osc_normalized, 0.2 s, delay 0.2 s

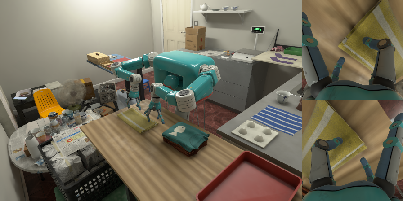R 352 -178 49, 22 -1 -98, -98 0 -22, 61, tips 0 -37 124, 93 0 111, 0 37 123, -93 0 112. L 351 67 47, 22 1 -98, 98 1 22, 61, tips 0 37 123, 96 0 108, 0 -37 123, -92 0 112. Base. Camera 1005 943 760, -53 -71 -46, -78 62 -7

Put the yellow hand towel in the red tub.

[-0.018, 0.002, 0.024, -0.001, 0.064, 0.000, 0.03, 0.000, 0.000, 0.000, 0.000, 0.000, 0.000, 0.000, 0.000, 0.000, 0.000, 0.000, 0.000, -0.014, -0.001, 0.021, 0.000, 0.063, 0.000, 0.04, 0.000, 0.000, 0.000, 0.000, 0.000, 0.000, 0.000, 0.000, 0.000, 0.000, 0.000, 0.000, 0.000, 0.000, 0.000]
